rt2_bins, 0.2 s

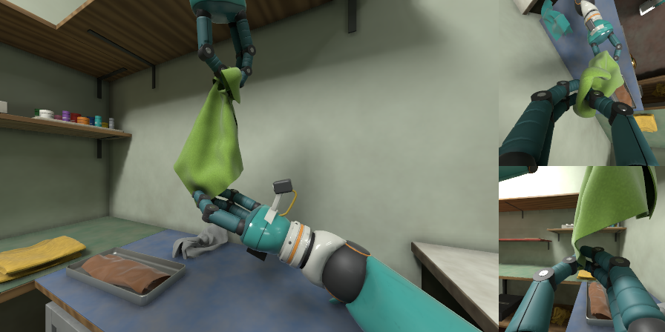R 427 240 1065, -13 92 37, 99 12 6, 0, tips 0 -5 146, 12 5 148, -12 3 147. L 456 202 1272, 35 0 -94, -81 50 -30, 0, tips 0 9 147, 12 -9 148, -12 -8 147. Base. Head 26 0. Camera 189 39 1117, 90 43 0, 43 -90 0

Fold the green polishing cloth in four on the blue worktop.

0 128 128 128 128 128 128 255 128 128 128 128 128 128 128 128 128 128 128 128 128 128 128 255 128 128 128 128 128 128 128 128 128 128 128 128 128 128
